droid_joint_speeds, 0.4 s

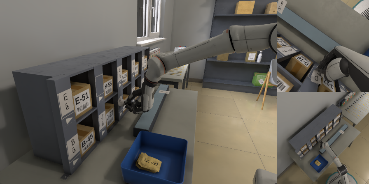R joints 6 20 93 -12 46 149, 783 -77 111, 88 11 -46, -43 -22 -88, 0, tips 21 56 176, 34 74 178, 9 75 177, -14 57 94, -30 56 84. Torso joints 328. Base. Camera 326 580 485, 48 -80 -36, -85 -52 1

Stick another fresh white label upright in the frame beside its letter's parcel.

[0.00, 0.00, 0.00, 0.00, 0.00, 0.00, 1.00, 0.000, 0.000, 0.000, -0.001, 0.005, -0.001, 0.000, -0.003, 0.001, -0.001, 0.000, -0.003, 0.000, -0.002, -0.004, 0.000, 0.000, 0.000, 0.000]
